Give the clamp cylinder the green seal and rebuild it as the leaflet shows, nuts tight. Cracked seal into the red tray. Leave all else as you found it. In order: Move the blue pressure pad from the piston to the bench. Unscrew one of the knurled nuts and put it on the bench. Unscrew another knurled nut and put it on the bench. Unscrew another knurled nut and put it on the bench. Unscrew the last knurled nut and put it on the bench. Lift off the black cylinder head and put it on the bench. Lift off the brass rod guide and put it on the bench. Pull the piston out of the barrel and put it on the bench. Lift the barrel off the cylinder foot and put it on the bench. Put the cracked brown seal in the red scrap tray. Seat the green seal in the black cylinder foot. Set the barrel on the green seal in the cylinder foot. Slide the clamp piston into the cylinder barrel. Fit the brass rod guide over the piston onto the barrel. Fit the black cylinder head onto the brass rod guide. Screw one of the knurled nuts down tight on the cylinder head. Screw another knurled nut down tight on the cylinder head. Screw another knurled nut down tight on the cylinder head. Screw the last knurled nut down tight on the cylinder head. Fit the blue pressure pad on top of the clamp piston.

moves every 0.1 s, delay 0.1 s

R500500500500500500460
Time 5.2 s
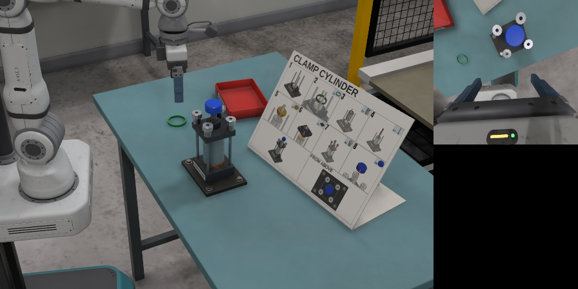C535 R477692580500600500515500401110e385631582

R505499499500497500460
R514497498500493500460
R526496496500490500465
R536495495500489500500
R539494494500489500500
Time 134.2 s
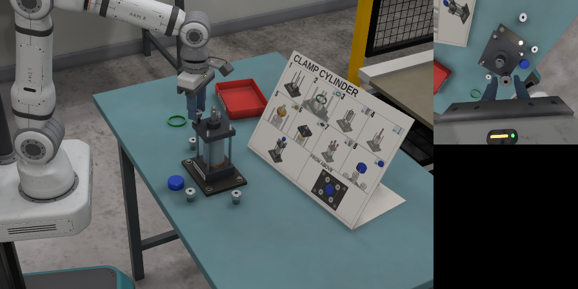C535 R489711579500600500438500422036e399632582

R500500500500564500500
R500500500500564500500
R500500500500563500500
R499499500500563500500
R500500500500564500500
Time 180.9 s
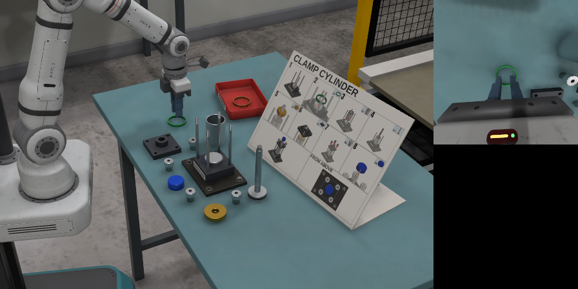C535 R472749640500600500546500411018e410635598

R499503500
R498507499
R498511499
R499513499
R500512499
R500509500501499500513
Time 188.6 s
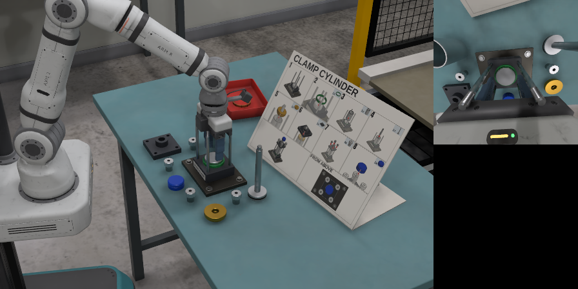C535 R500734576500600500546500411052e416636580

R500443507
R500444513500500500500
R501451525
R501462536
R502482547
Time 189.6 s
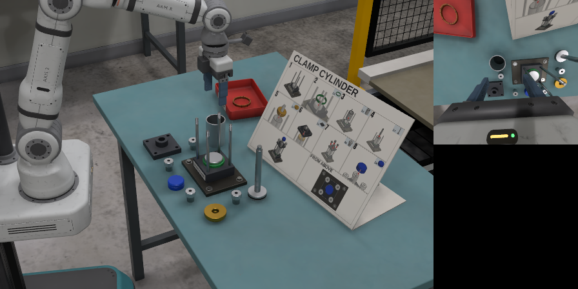C535 R501720610500600500546500411076e414635588

R500539515
R500531507
R500518502
hold
hold
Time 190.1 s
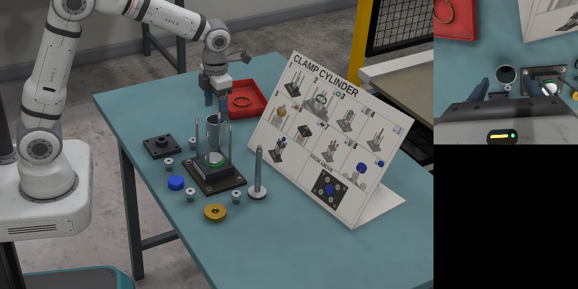C535 R501731613500600500546500411076e418637591

hold
hold
R501508500
R501517500
R501525500
R500526499
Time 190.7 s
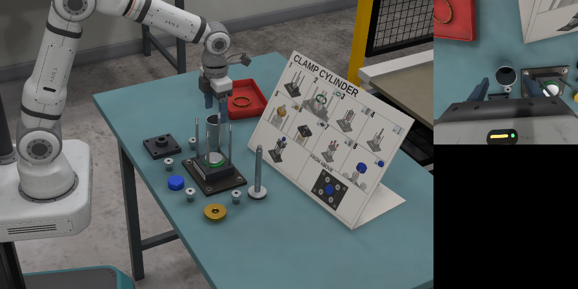C535 R501735613500600501546500411076e420637591

R499522499
R500517500
R500509500
R500503500
hold
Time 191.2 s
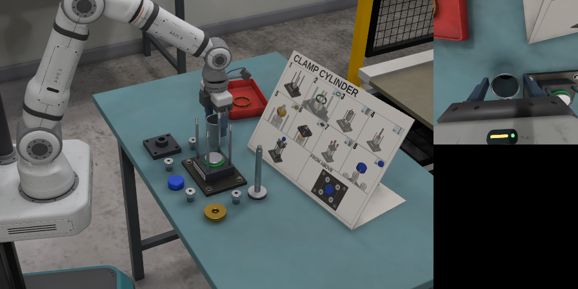C535 R501744613500600500546500411076e423639592

R500499500499500500467
hold
R500500500500500500500
hold
hold
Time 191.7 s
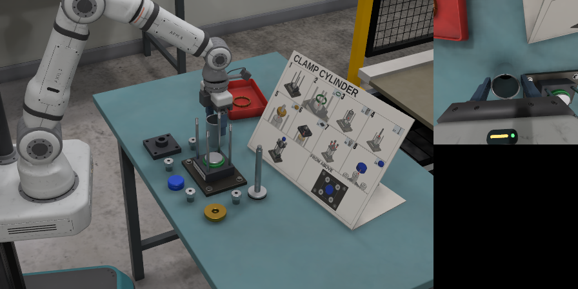C535 R501744613500600500546500411057e423639592

hold
hold
hold
R500486500
R500470500
R500453498
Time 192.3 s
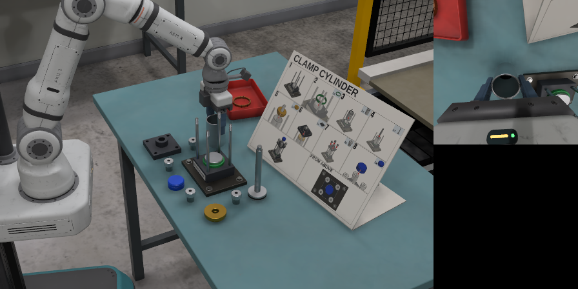C535 R501738613500600500546500411056e421638591

R499446496
R500442491
R499442485
R499446476
R499450469
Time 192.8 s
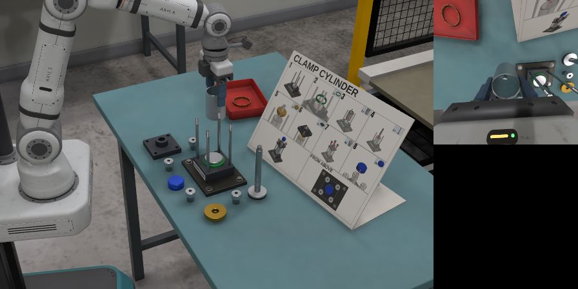C535 R501710607500600500546500411056e412634588

R499457460
R498465454
R498476448
R498486448
R499504458
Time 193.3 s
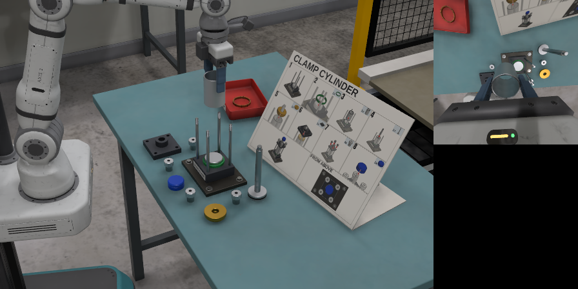C535 R500695584500600501546501411056e408633582

R499520471
R500539486
R500551495
R500555500
R500550500
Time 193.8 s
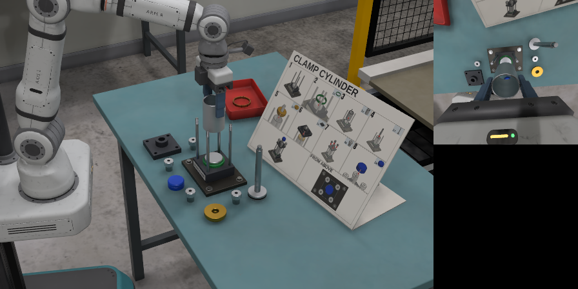C535 R500711576500600500546500411056e410634581

R500539500
R500529500
R499515500
R499505500
hold
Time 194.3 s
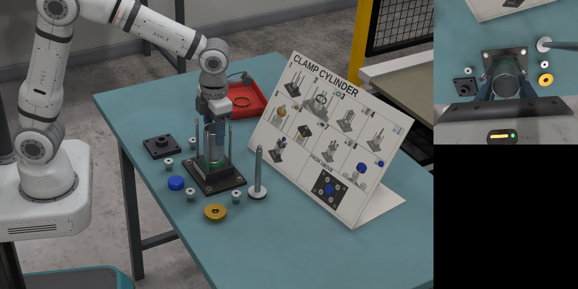C535 R500727576500600500546500411056e414635580

hold
R500504500
R500508500
R500511501
R500510501
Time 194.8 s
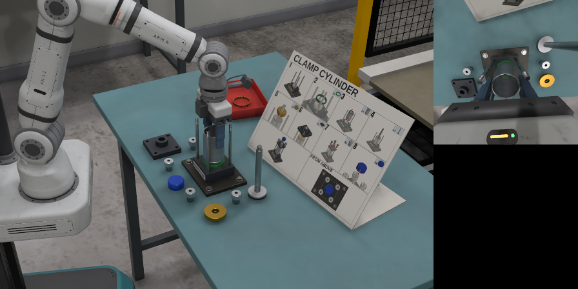C535 R500730576500600500546500411056e415635580

R500506500
hold
hold
hold
R500500500500500500520
hold
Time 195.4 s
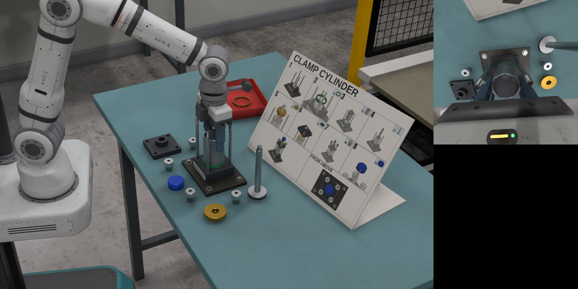C535 R500731576500600500546500411061e416635580

hold
hold
hold
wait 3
R500487500
R500472500
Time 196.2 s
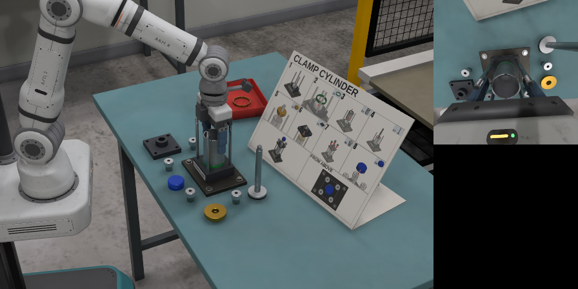C535 R500730576500600500546500411076e415635580

R501457498
R505451495500500500462
R517454486
R528464478
R538481470
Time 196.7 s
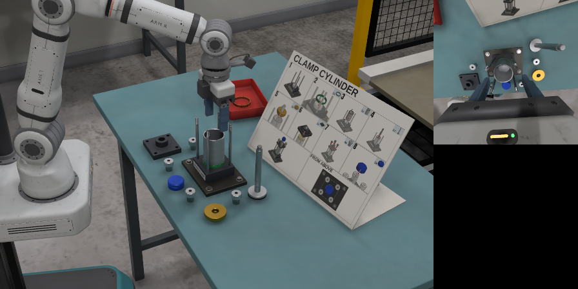C535 R504710573500600500546500411062e415635579

R542495466
R542505466
R538510469
R529512476
R521511483
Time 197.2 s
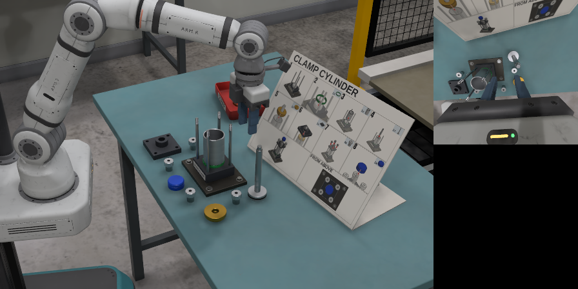C535 R525709556499600500546501411038e435644573

R511507491
hold
hold
hold
hold
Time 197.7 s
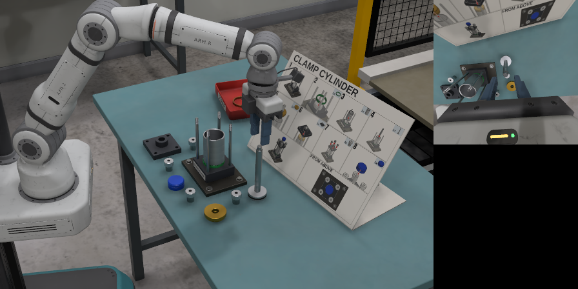C535 R528711554500600500546500411038e438646571

R501507501
R501515501
R502522500
R500524500
R500524500
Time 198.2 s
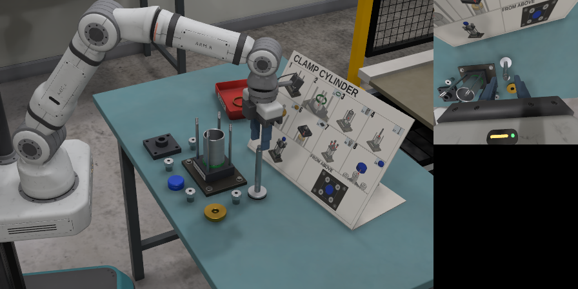C535 R529719554500600500546500411038e439647571

R500524500
R500520500
R500514500
R499506500
hold
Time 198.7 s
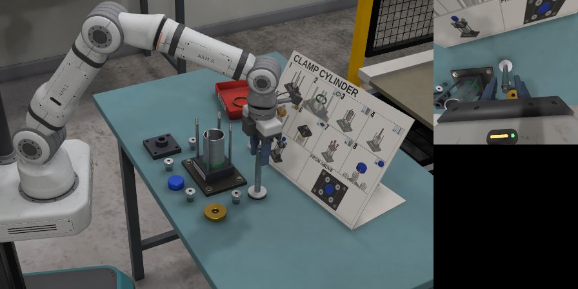C535 R529727554500600500546500411038e440648571

R500500500
R500499500500500500463
hold
hold
R500500500
hold
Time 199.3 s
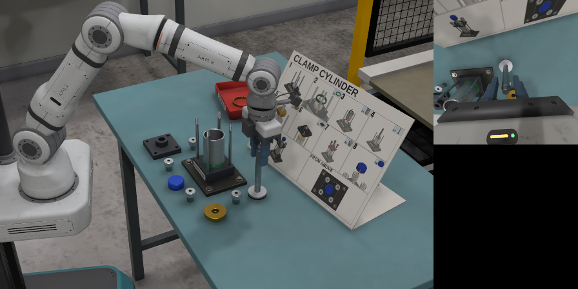C535 R529727554500600500546500411019e440648571

hold
hold
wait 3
R500488500
R500474500
R499458501
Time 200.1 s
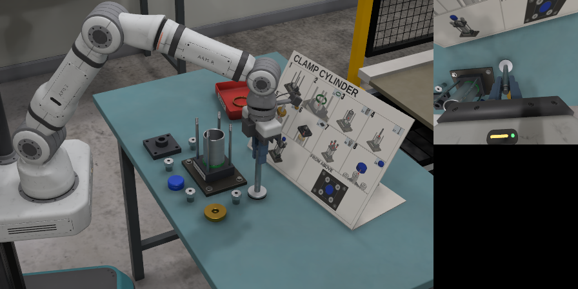C535 R529725554500600500546500411016e439647571

R497450502
R495446504
R491446507
R486448511
R481451514
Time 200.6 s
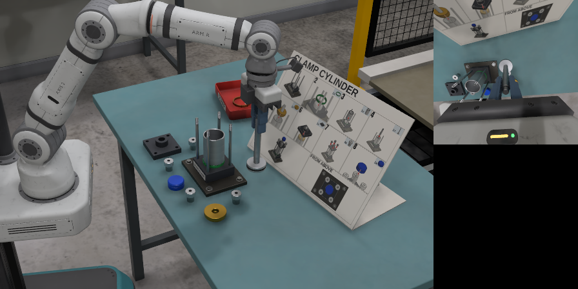C535 R525697557500600500546500411016e434644573

R476456519
R470462523
R465470528
R462478529
R463491529
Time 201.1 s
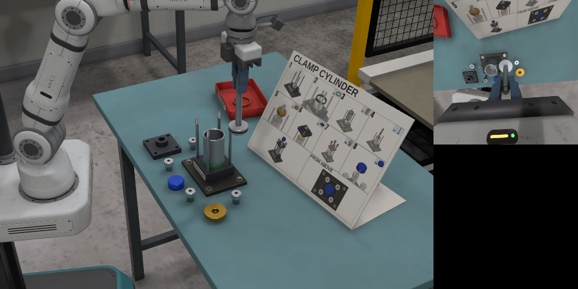C535 R510680569500600500546500411016e419636578

R468503525500500500500
R479517516
R490526508
R498528502
R500523500
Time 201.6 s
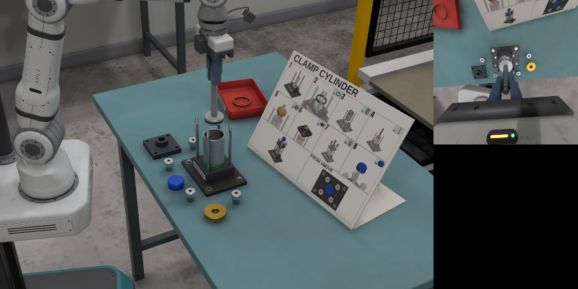C535 R500688576500600500546500411016e408633581

R499513500
hold
hold
hold
hold
R500503500
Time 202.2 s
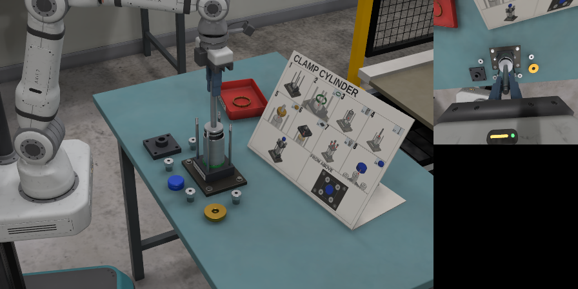C535 R500693576500600500546500411016e408633581

R500507500
R500510500
R500508500
R500505500
hold
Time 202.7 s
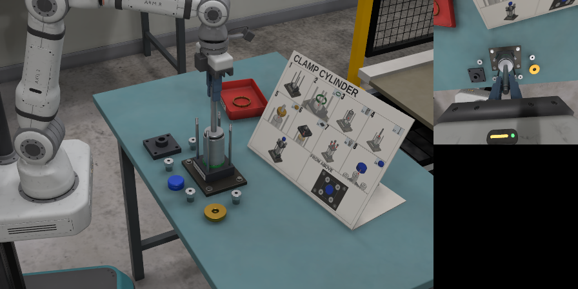C535 R500697576500600500546500411016e408633581

hold
hold
R499513500
R499528500
R500536500
R500532500
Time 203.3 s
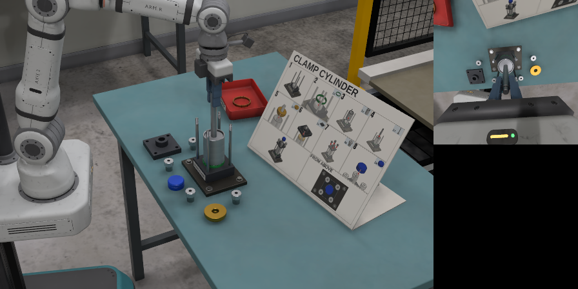C535 R500706576500600500546500411016e409633581

R500524500
R499514500
R500505500
hold
hold
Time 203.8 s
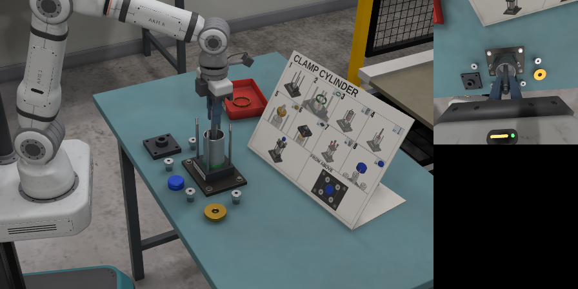C535 R500713576500600500546500411016e410634581

R500501500500500500522
hold
hold
hold
R499499500
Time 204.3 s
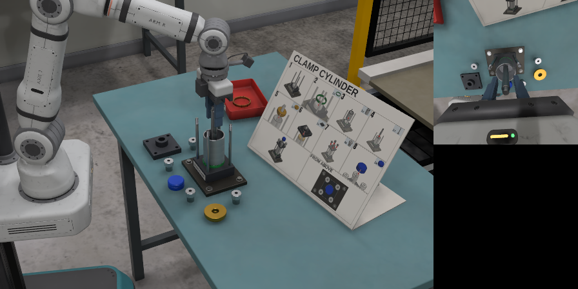C535 R500714576500600500546500411038e410634581

hold
hold
hold
R500486500500500500537
R500471500
R500458499
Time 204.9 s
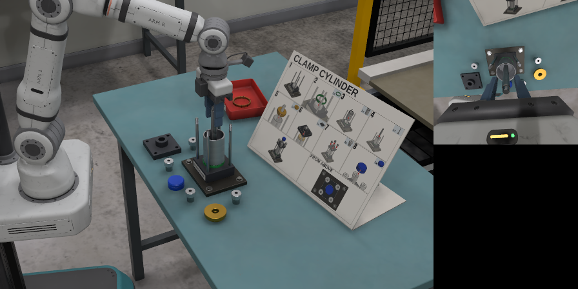C535 R500710576500600500546500411041e409633581

R500456496
R501468485
R501486473
R501508461
R501524454
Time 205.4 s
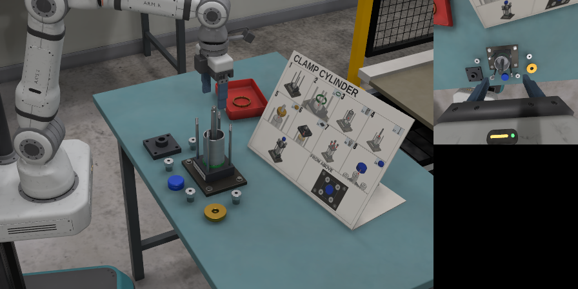C535 R501696567500600500546500411075e409634579

R501535453
R501540455
R501544459
R501547463
R500550468
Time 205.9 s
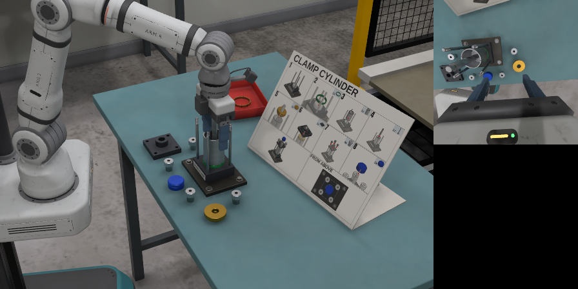C535 R501714546500600500546500411075e416636572

R500552472
R500552479
R501550485
R500542492
R500532496
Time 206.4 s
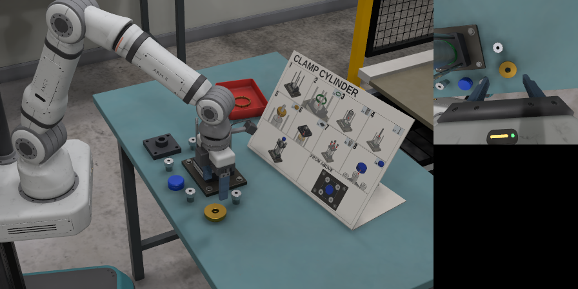C535 R502740535500600500546500411075e426641565

R500518499
hold
hold
hold
hold
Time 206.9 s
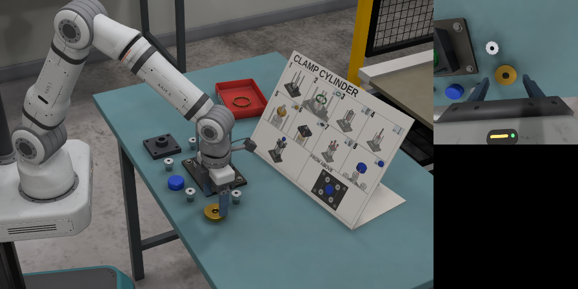C535 R502747535500600500546500411075e427642565

R500508500
R500516500
R500520500
R500516500
hold
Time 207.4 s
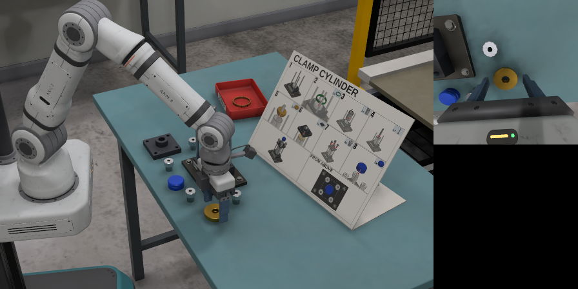C535 R502753535500600500546500411075e430643563

R500502500
R500500500
R500500500500500500467
hold
hold
hold
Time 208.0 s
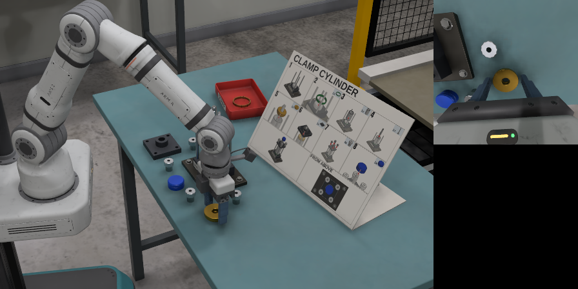C535 R502754535500600500546500411058e431643563

hold
hold
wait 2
R500486500
R500471500
R500453502
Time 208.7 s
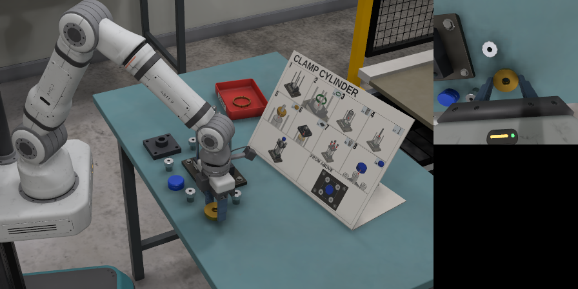C535 R502747535500600500546500411056e428642564

R499445505
R500441509
R500442514
R500444521
R499447527
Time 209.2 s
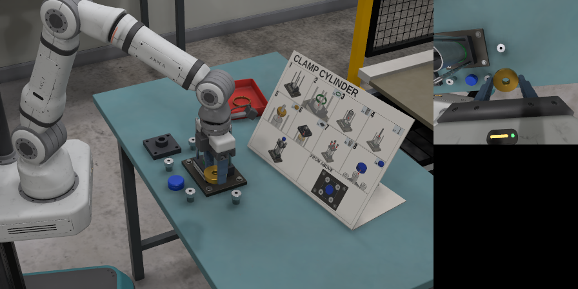C535 R502721540500600500546500411056e418637570

R498451534
R498455539
R499460544
R499466547
R499474548
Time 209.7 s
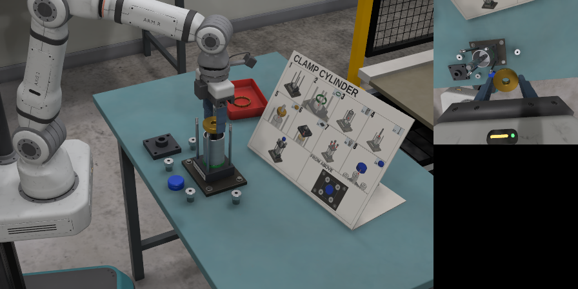C535 R501699560500600499546500411056e410634577

R499483546
R499496536
R499507523
R499508511
hold
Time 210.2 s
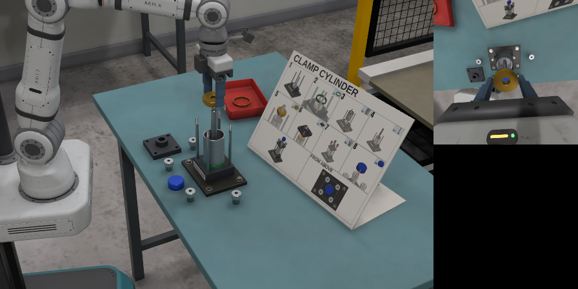C535 R500698576500600500546500411056e408633581

hold
hold
hold
R500510500
R500522500
R500537500
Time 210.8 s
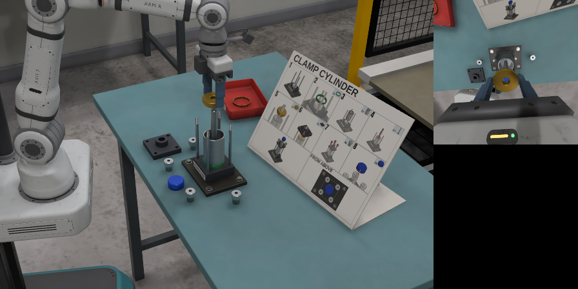C535 R500702576500600500546500411056e408633581

R500545500
R500544500
R500536500
R499524500
R499515500
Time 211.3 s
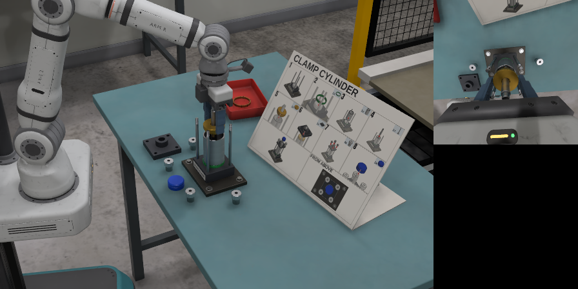C535 R500720576500600500546500411056e412634580

R500506500
R500501500
hold
hold
R500501500500500500519
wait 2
